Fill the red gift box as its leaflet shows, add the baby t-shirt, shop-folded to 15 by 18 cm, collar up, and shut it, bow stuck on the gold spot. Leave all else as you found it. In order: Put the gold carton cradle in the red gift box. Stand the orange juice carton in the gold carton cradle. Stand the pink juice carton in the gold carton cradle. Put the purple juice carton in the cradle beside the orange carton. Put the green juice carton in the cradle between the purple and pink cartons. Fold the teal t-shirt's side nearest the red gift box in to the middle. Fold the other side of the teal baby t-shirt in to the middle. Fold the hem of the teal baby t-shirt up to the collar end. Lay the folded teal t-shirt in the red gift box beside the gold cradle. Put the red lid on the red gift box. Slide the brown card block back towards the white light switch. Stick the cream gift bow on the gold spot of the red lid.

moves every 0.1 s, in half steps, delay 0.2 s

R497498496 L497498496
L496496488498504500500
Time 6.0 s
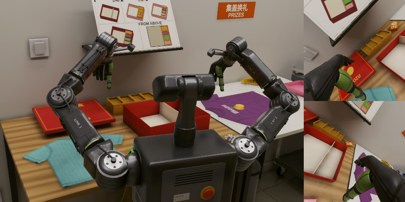C522 R577626616499600500471500596096t515488623i521606624m504606625r487607622l472604602e633626559 L456626606499600500530501404096t515512623i521394624m504394625r487393622l472396602e428617527

L494492475496508501500
R500496498 L490486457494514501500
L484480440492522501500
L480478430490526501500
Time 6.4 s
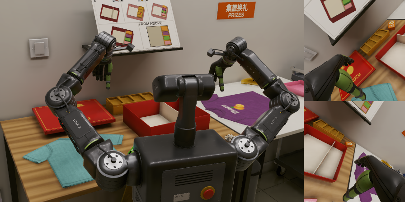C522 R577626616499600500471500596096t515488623i521606624m504606625r487607622l472604602e633626559 L456625603499600498526499403096t515512623i521394624m504394625r487393622l472396602e427617526

L482478430488526502500e475492467
L482478432488526502500e476480457
L482478432488526502500e477472451
L484478430488524502500e481472450
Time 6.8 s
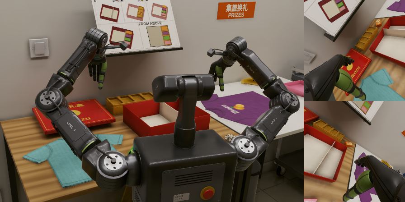C522 R577626616499600500471500596096t515488623i521606624m504606625r487607622l472604602e633626559 L452620587496599490505490401096t515512623i521394624m504394625r487393622l472396602e420615517

L484480430488524502500e483474448
L484480430488526502500e487474449
L484478430488526502500e489474451
L484478432488526504500e491476453
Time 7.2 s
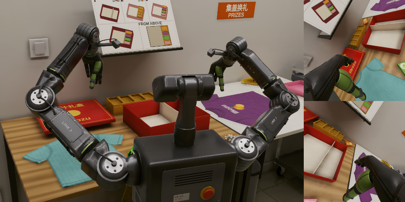C522 R577626616499600500471500596096t515488623i521606624m504606625r487607622l472604602e633626559 L449616574493598483489483402096t515512623i521394624m504394625r487393622l472396602e416611509

L482478432488526502500e493476452
L484480430488526502500e495480452
L484480430488524502500e497480452
L484478432488524502500e498484460
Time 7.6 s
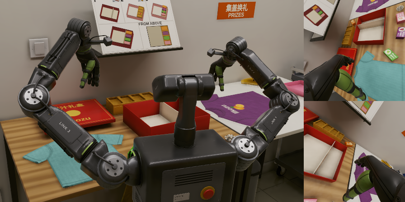C522 R577626616499600500471500596096t515488623i521606624m504606625r487607622l472604602e633625559 L445612559487596477471474408096t515512623i521394624m504394625r487393622l472396602e414605498

L484478432488526502500e499486462
L484480432488526502500e499490464
L484480430488524502500e504484455
L485482439490522501500e511476450
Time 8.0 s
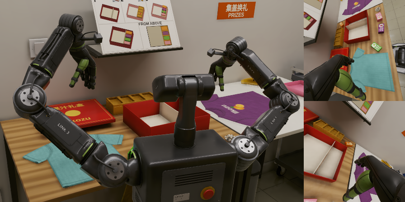C522 R577626616499600500471500596096t515488623i521606624m504606625r487607622l472604602e633626559 L441607542480594471453465419096t515512623i521394624m504394625r487393622l472396602e413602487

L491484453492516501500e515474451
L494490473496510503500e512480470
L498496488e506492487
L500500498498500500500e502498498
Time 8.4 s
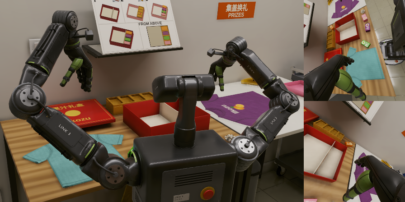C522 R577626616499600500471500596096t515488623i521606624m504606625r487607622l472604602e633626559 L439604532476592468444460427096t515512623i521394624m504394625r487393622l472396602e415598479

hold
hold
hold
R495500497500500502500
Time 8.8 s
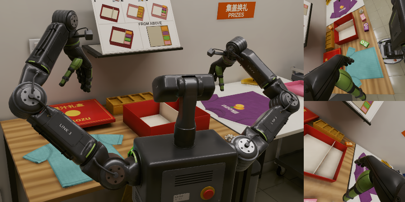C522 R577626616499600500471500596096t515488623i521606624m504606625r487607622l472604602e633626559 L438604532475591468444459428096t515512623i521394624m504394625r487393622l472396602e416597477

R489500495499500506500
R481502495496500513500
R475504491492498517500e505502495
R466504491491498521500e505498493
R460502487489500526500e505498493
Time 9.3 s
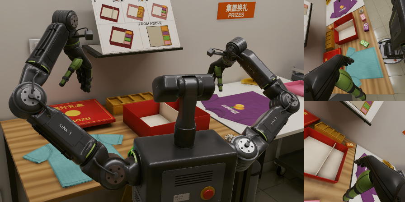C522 R575626615495600499471500596096t515488623i521606624m504606625r487607622l472604602e633626559 L439604532475591468444459428096t515512623i521394624m504394625r487393622l472396602e416597477

R455500482486500530500e505502495
R451498479483500537500e507504495
R446496475478502542500e509504493
R442490472472504546500e509504493
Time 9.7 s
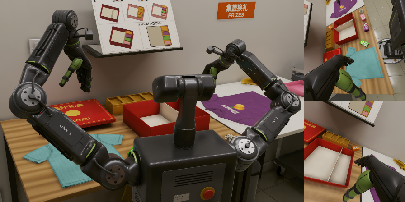C522 R564627612473596489470503595096t515488623i521606624m504606625r487607622l472604602e634626558 L438604532475591468444459428096t515512623i521394624m504394625r487393622l472396602e416597477

R441482470466506549500e509504493
R443476470461508552500e509506493
R445466469455512557500e511506490
R450456473448514560500e512506488
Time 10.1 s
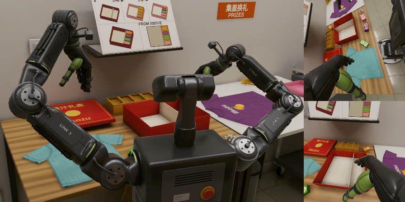C522 R551624605442576471470513594096t515488623i521606624m504606625r487607622l472604602e636627556 L439604532475591468444459428096t515512623i521394624m504394625r487393622l472396602e416597477

R457448480440516563500e512506488
R466442489432516564500e512508488
R478436501426518565500e512508488
R490434518418520566500e512508488
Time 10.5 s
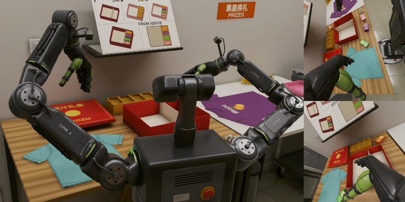C522 R540614600417536458469534589096t515488623i521606624m504606625r487607622l472604602e638628554 L439604532475591468444459428096t515512623i521394624m504394625r487393622l472396602e416597477

R504436532410522567500e512508488
R521442550406524568500e514510486
R533454562404522568500e514510486
R539466563404520566500e512508486
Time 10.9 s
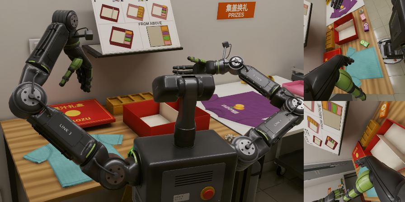C522 R538596605412460475453566559096t515488623i521606624m504606625r487607622l472604602e641630551 L439604532475591468444459428096t515512623i521394624m504394625r487393622l472396602e416597477

R540472555410516563500e512502484
R531476536421512557500e510502486
R520480515432510550500e510496484
R510486497439506543500e510492482
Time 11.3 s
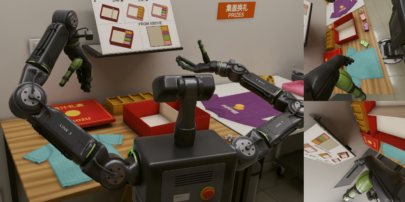C522 R546588619437425521429566524096t515488623i521606624m504606625r487607622l472604602e643631549 L439604532475591468444459428096t515512623i521394624m504394625r487393622l472396602e416597477

R502496486440504537500
R500510486438506531500
R506522497431510528500e503490490
R514532514425516529500e498492498
